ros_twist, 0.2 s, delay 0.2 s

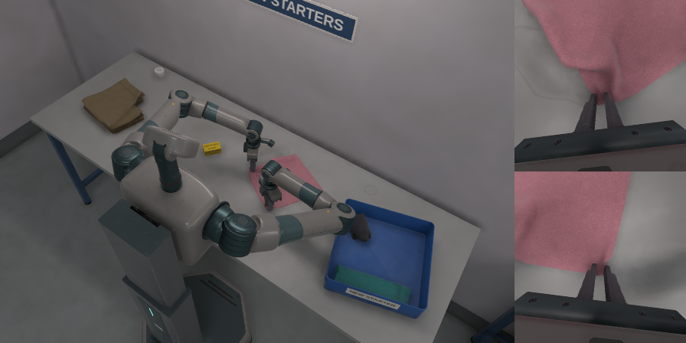R 472 -105 16, 0 0 -100, -47 -88 -1, 18. L 614 86 17, 0 0 -100, -86 -51 0, 18. Base. Camera -426 -640 1565, 52 35 -78, 58 -81 2

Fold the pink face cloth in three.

right_twist: {linear: {x: 0.004, y: 0.008, z: 0.000}, angular: {x: -0.03, y: -0.01, z: 0.00}}
right_gripper: {position: 0.010}
left_twist: {linear: {x: -0.006, y: -0.005, z: 0.000}, angular: {x: 0.00, y: 0.00, z: 0.00}}
left_gripper: {position: 0.010}
cmd_vel: {linear: {x: 0.000, y: 0.000}, angular: {z: 0.00}}
